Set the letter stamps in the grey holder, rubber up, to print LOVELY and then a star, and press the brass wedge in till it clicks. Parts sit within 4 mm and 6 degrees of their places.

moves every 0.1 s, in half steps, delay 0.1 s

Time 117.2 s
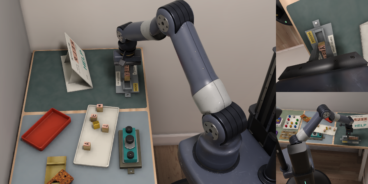C547 R492806559499600500400499493023e531693508

R500516500
R500512500
R500508500
R502504499
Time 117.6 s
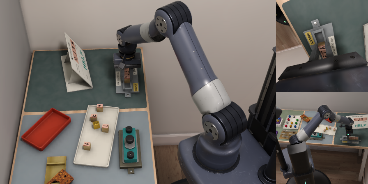C547 R492810559499600500400499493023e530695509

hold
hold
R500500500500500500511
hold
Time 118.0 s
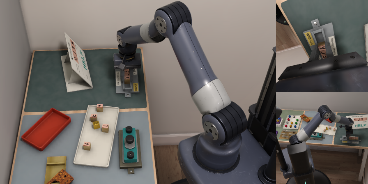C547 R492810559499600500400499493023e530695509

hold
hold
R501488497
R501472497
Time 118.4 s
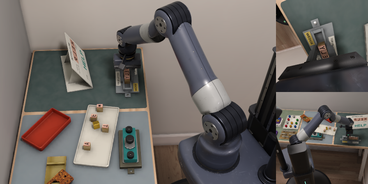C547 R492810559499600500400499493034e530695510

R492454484
R477440462500502500500
R456440435
R441454409499502498500
